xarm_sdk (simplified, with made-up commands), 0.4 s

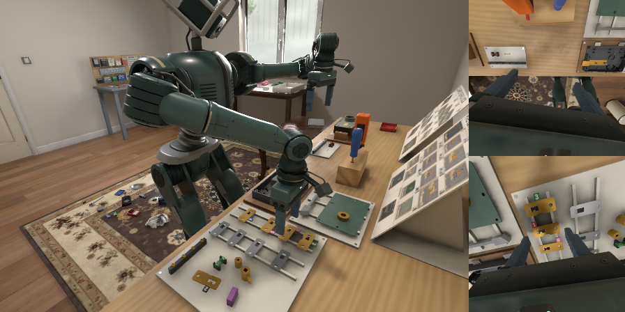R 501 -196 49, 0 0 -100, -1 -100 0, 69. L 401 237 246, -1 0 -100, -22 -98 0, 110. Base. Camera 699 -649 454, -57 71 -42, 79 61 -3
right.set_servo_cartesian([500.8, -195.8, 49.3, -179.9, 0.3, -0.5])
right.set_gripper_position(532)
left.set_servo_cartesian([400.8, 237.0, 245.6, -180.0, 0.5, -12.6])
left.set_gripper_position(850)
base.move(0.0, 0.0, 0.0)

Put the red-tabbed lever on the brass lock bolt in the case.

right.set_servo_cartesian([500.9, -194.7, 35.2, -179.9, 0.2, 0.5])
left.set_servo_cartesian([400.8, 237.0, 245.6, -180.0, 0.6, -12.6])
base.move(0.0, -0.1, 0.0)
